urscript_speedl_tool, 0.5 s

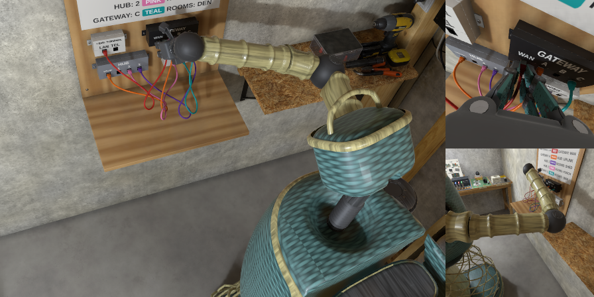R -61 1113 1139, -35 69 64, 87 0 48, 12. Base. Camera 2260, 10 82 56, 99 -12 0

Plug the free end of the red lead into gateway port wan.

speedl(in_tool([-0.005, -0.005, 0.011, -0.11, 0.17, 0.10]), a=5)
rq_move(255)
set_base([0.000, 0.000, 0.002])
